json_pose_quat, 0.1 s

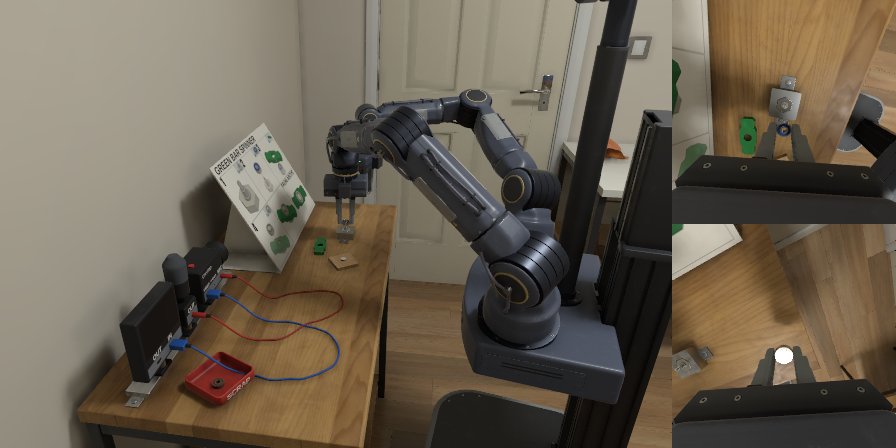R 524 -312 67, 1 0 -100, -14 -99 0, 25. L 516 -93 66, 0 0 -100, -96 -27 0, 21. Base. Camera 118 1050 631, 32 -84 -43, -94 -34 -1
{"right": {"position": [0.524, -0.312, 0.067], "rotation": [0.002, -0.998, 0.069, -0.003], "gripper": 0.025}, "left": {"position": [0.516, -0.093, 0.066], "rotation": [0.001, 0.797, -0.604, -0.002], "gripper": 0.021}, "base": [0.000, 0.000, 0.000]}

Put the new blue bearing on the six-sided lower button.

{"right": {"position": [0.524, -0.311, 0.068], "gripper": 0.000}, "left": {"position": [0.523, -0.115, 0.058], "rotation": [0.001, 0.796, -0.605, 0.000], "gripper": 0.000}}
